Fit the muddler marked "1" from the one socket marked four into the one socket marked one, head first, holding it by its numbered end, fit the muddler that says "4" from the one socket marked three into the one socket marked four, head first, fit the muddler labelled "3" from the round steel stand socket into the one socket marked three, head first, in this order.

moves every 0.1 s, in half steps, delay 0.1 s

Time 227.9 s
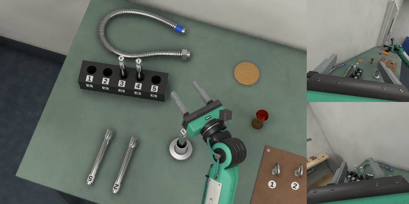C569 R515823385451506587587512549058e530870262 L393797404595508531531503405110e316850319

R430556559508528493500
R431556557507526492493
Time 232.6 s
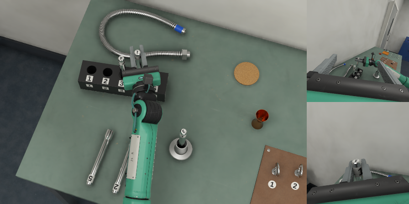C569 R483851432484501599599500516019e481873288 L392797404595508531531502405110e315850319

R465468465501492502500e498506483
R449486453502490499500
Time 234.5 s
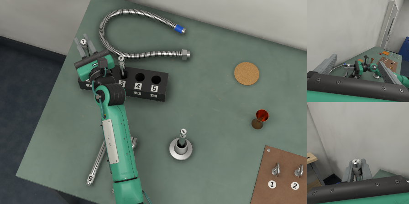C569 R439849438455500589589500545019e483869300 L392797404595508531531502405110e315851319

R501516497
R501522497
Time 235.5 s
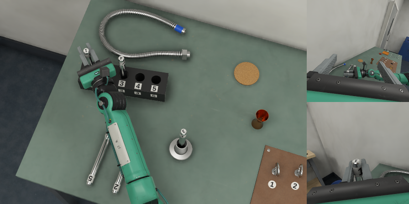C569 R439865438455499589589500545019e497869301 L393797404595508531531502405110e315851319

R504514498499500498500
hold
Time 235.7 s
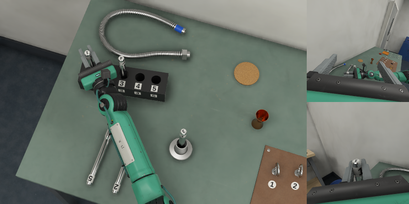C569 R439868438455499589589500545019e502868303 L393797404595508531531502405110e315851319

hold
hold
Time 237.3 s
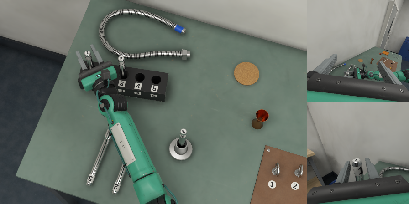C569 R439869438455500589589500545040e502867303 L392797404595508531531502405110e315851319

R508466473
R515452462
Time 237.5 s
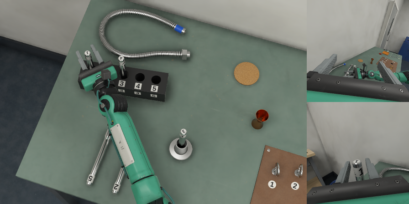C569 R440867437455500589589500545040e500869301 L393797404595508531531502405110e315851319

R527446458500504500500
R546458463500508500500
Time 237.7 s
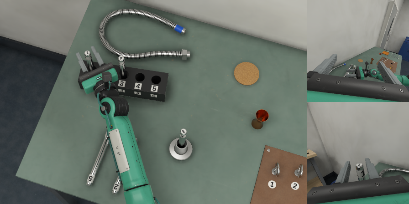C569 R442862432455500589589500545040e493872295 L392797404595508531531502405110e315851319

R562474472500512500500
R582486480501514502500
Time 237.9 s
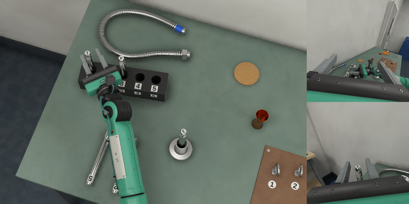C569 R447858429459501591591500541040e488874289 L392797404595508531531503405110e315851319

R593494483503516501500
R588498486502514499500
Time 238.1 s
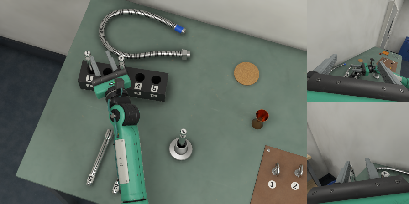C569 R457857427464500593593500536040e487875285 L393797404595508531531502405110e316851319

R573498487500512500500
R549500494
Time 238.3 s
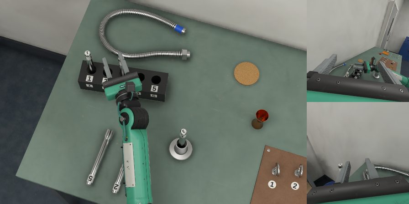C569 R466858425468500595595500532040e490875282 L393797404595508531531502405110e316851319

R527506499500504500500
R514506501
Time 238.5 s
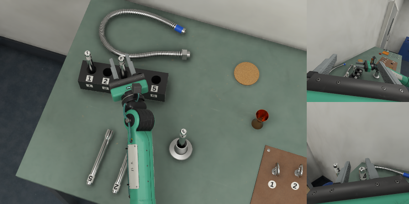C569 R470858425470500595595500530040e491876281 L392797404595508531531503405110e315851319

hold
hold
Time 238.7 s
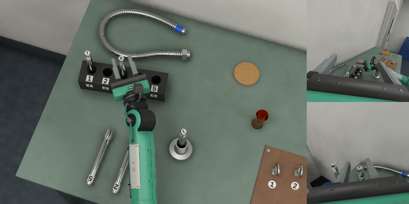C569 R471859425471501596596500529040e492876281 L392797404595508531531502405110e315851319

hold
R498510508
R495524519
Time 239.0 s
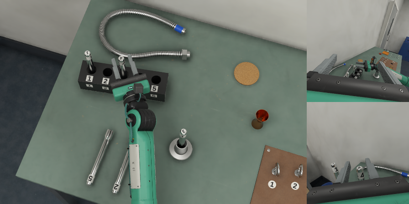C569 R471859425471500596596500529040e492876281 L393797404595508531531502405110e315851319

R493534529501500502500
R492538532
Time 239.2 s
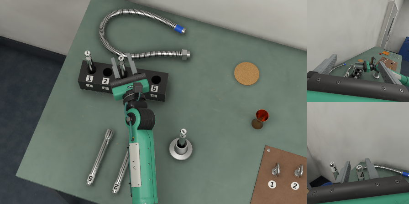C569 R470861427471500596596500529040e494875283 L392797404595508531531503405110e315851319

R494534526
R496524518
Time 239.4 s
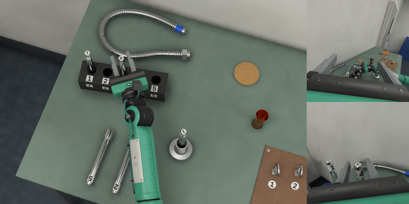C569 R469866431471500596596500529040e498874286 L392797404595508531531502405110e315851319

R499510507
R500502500
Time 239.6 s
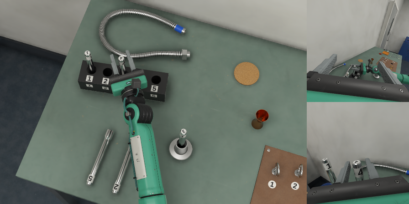C569 R468869434471500596596500529040e501873289 L393797404595508531531502405110e315851319

R501498497
R501498497500502500460
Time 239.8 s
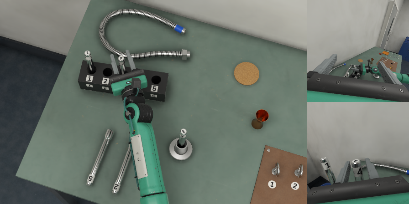C569 R468869434471500596596500529040e502873290 L393797404595508531531502405110e315851319

hold
R501498497500500500500
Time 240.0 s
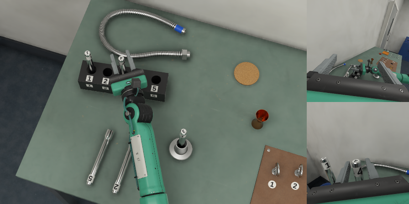C569 R468869434471500596596500529037e501873289 L393797404595508531531502405110e315851319

hold
hold
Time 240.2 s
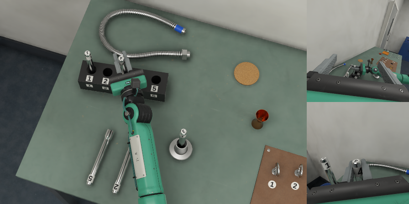C569 R468869434472500596596500528019e501873289 L392797404595508531531502405110e315851319

hold
hold
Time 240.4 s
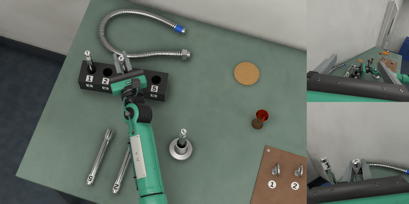C569 R468869434471500596596500529019e501873289 L393797404595508531531502405110e315851319

hold
R501480497
R501462497
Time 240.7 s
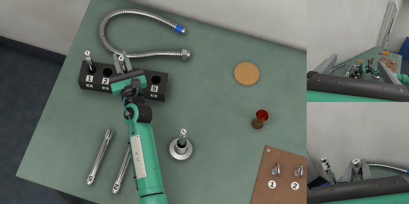C569 R468869434471500596596500529019e501873289 L393797404595508531531502405110e315851319

R499444498
R498434496
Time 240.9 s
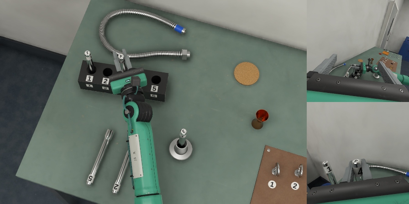C569 R468864434471500596596500529019e496874289 L393797404595508531531502405110e315851319

R499428498
R502428499e463494516
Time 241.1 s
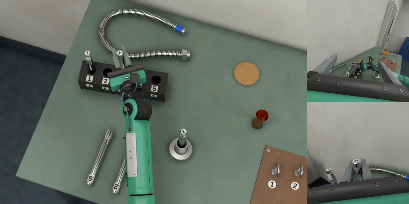C569 R468857434471500596596500529019e490874289 L392797404595508531531502405110e315851319

R508434498503504501500e468492516
R519446497503506501500
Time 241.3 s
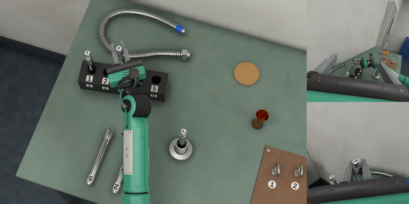C569 R468850434472500596596500528019e485873290 L392797404595508531531502405110e315851319

R535464492501510502500
R552482490500512500500
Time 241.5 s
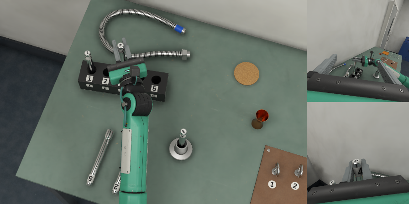C569 R471845434475499597597500525019e482872291 L393797404595508531531502405110e315850319

R558498489500512500500
R554506491501510502500
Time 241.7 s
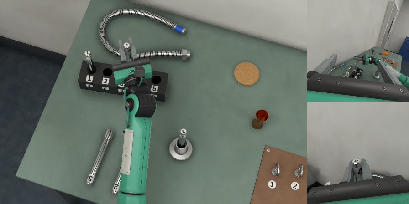C569 R476844433479500598598500521019e480872291 L392797404595508531531502405110e315851319

R536516494501506502500
R517520498500504500500
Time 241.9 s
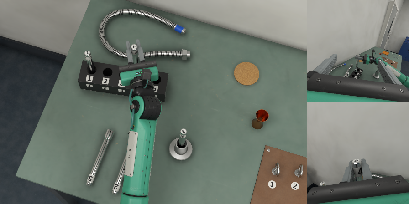C569 R482846432482500598598501518019e481873289 L393797404595508531531502405110e315851319

R505514497
hold
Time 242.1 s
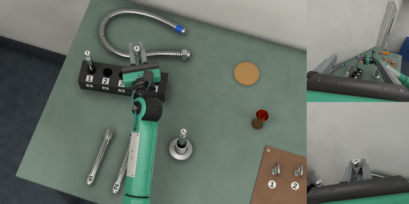C569 R483848432483500599599500517019e482873289 L393797404595508531531502405110e315851319

hold
hold
R505508497
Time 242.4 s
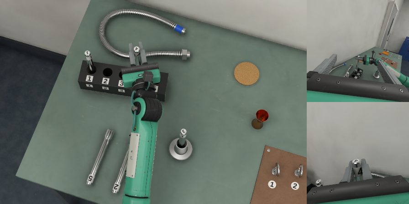C569 R482849432483500599599500517019e482873288 L392797404595508531531502405110e315851319

R506516494
R504522495
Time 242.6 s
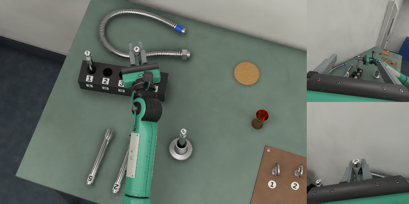C569 R483849432483500599599500517019e483873288 L392797404595508531531502405110e315851319

R503522496
R501528497
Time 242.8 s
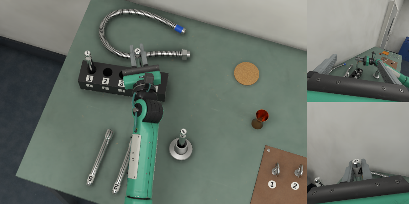C569 R483852432483500599599500517019e484874287 L393797404595508531531502405110e315851319

R501534497
R501546497
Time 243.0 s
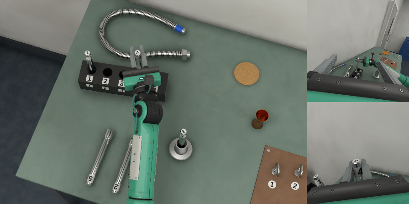C569 R483855432483500599599500517019e486874286 L393797404595508531531502405110e315850319

R504552498
R504550498
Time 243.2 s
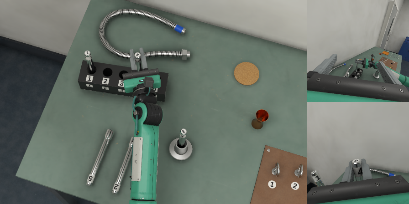C569 R483860432483500599599500517019e489875285 L392797404595508531531502405110e315850319

R503538496
R503524496
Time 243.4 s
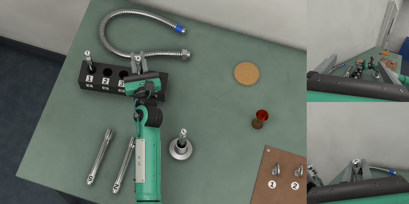C569 R483866432483499599599501517019e495875285 L393797404595508531531502405110e315851319

R501514497
hold
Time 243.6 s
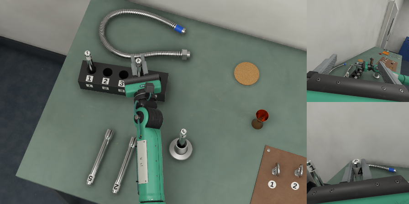C569 R483869432483500599599501517019e497875284 L393797404595508531531502405110e315850319

R501500497
hold
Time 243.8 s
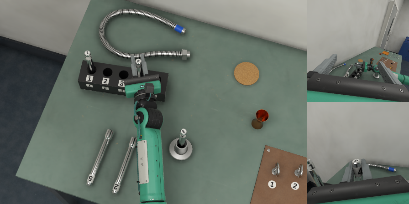C569 R483869432483500599599500517019e498875284 L393797404595508531531503405110e315850319

hold
R501500497500500500521
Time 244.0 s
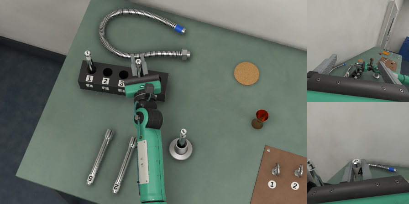C569 R483869432483499599599500517019e498875284 L393797404595508531531503405110e315850319

R501500497
hold
